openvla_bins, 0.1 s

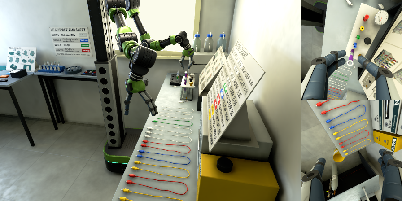R -47 49 839, 16 97 19, 85 -4 -53, 126, tips 0 -75 146, 12 74 147, -12 74 147. L 279 -266 1537, -6 90 44, 100 5 5, 28, tips 0 23 146, 12 -22 147, -12 -22 147. Base. Camera 757, -3 -88 -47

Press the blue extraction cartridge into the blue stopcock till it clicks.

128 128 128 128 128 128 255 128 128 128 128 128 128 128 128 128 128 118 146 127 124 124 56 128 128 128 128 128 128 128 128 128 128 128 128
